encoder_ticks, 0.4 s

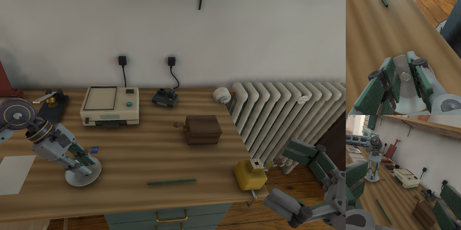R joints 20 31 -12 108 -66 75 -64, 512 -82 300, -4 100 -7, 100 4 8, 112. L joints -37 30 32 134 -109 87 -57, 341 357 62, 27 -47 -84, -87 -50 0, 23. Torso joints 334. Camera 219 -31 603, 61 41 -67, 61 -78 8
2272,2397,1913,3282,1303,2899,1319,112,1626,2388,2416,3569,806,3039,1404,23,334

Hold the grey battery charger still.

2272,2397,1913,3282,1303,2899,1319,112,1629,2394,2429,3581,819,3052,1417,28,334
